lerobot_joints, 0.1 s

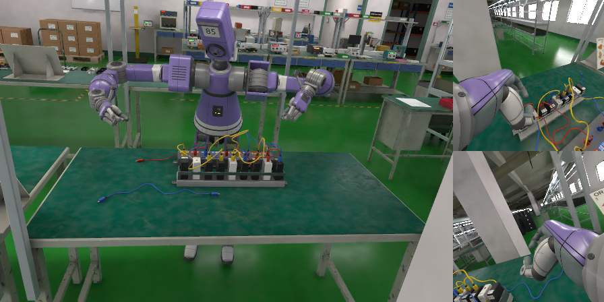R joints -47 84 62 102 -3 32 144, 494 -337 240, 24 88 -42, 95 -13 29, 11, tips 17 29 107, 18 65 108, 7 43 74, -10 40 66. L joints 147 97 -101 122 109 -61 34, 417 280 277, -5 -56 -82, -100 6 2, 9, tips 17 -30 107, 18 -64 108, 6 -43 74, -10 -40 66. Torso joints 411. Base. Camera 1723 64 692, -91 0 -40, -3 100 7
{"right_j1.pos": -46.6, "right_j2.pos": 83.8, "right_j3.pos": 62.3, "right_j4.pos": 102.0, "right_j5.pos": -2.9, "right_j6.pos": 32.0, "right_j7.pos": 143.6, "right_grip.pos": 11, "right_thumb_x.pos": 17.3, "right_thumb_y.pos": 28.7, "right_thumb_z.pos": 106.6, "right_index_x.pos": 17.6, "right_index_y.pos": 65.2, "right_index_z.pos": 107.8, "right_middle_x.pos": 6.6, "right_middle_y.pos": 43.5, "right_middle_z.pos": 73.7, "right_ring_x.pos": -10.0, "right_ring_y.pos": 40.1, "right_ring_z.pos": 65.8, "left_j1.pos": 146.9, "left_j2.pos": 96.8, "left_j3.pos": -100.8, "left_j4.pos": 122.3, "left_j5.pos": 109.2, "left_j6.pos": -60.5, "left_j7.pos": 33.8, "left_grip.pos": 9, "left_thumb_x.pos": 17.2, "left_thumb_y.pos": -30.0, "left_thumb_z.pos": 106.7, "left_index_x.pos": 17.7, "left_index_y.pos": -64.2, "left_index_z.pos": 108.0, "left_middle_x.pos": 6.2, "left_middle_y.pos": -43.4, "left_middle_z.pos": 74.0, "left_ring_x.pos": -10.3, "left_ring_y.pos": -40.4, "left_ring_z.pos": 65.5, "t1.pos": 410.7, "forward.pos": 0.0, "left.pos": 0.0, "turn_left.pos": 0.0}

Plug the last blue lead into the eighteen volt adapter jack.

{"right_j1.pos": -46.6, "right_j2.pos": 83.6, "right_j3.pos": 62.3, "right_j4.pos": 101.9, "right_j5.pos": -2.8, "right_j6.pos": 32.3, "right_j7.pos": 143.5, "right_grip.pos": 11, "right_thumb_x.pos": 17.3, "right_thumb_y.pos": 29.3, "right_thumb_z.pos": 106.4, "right_index_x.pos": 17.4, "right_index_y.pos": 64.6, "right_index_z.pos": 107.7, "right_middle_x.pos": 6.6, "right_middle_y.pos": 43.5, "right_middle_z.pos": 73.8, "right_ring_x.pos": -10.0, "right_ring_y.pos": 40.2, "right_ring_z.pos": 65.1, "left_j1.pos": 147.0, "left_j2.pos": 96.9, "left_j3.pos": -100.7, "left_j4.pos": 122.7, "left_j5.pos": 109.0, "left_j6.pos": -60.5, "left_j7.pos": 34.2, "left_grip.pos": 9, "left_thumb_x.pos": 17.2, "left_thumb_y.pos": -30.1, "left_thumb_z.pos": 106.8, "left_index_x.pos": 17.7, "left_index_y.pos": -63.9, "left_index_z.pos": 108.0, "left_middle_x.pos": 6.1, "left_middle_y.pos": -43.5, "left_middle_z.pos": 73.7, "left_ring_x.pos": -10.3, "left_ring_y.pos": -40.4, "left_ring_z.pos": 65.6, "t1.pos": 410.7, "forward.pos": 19.0, "left.pos": 18.4, "turn_left.pos": -1.1}
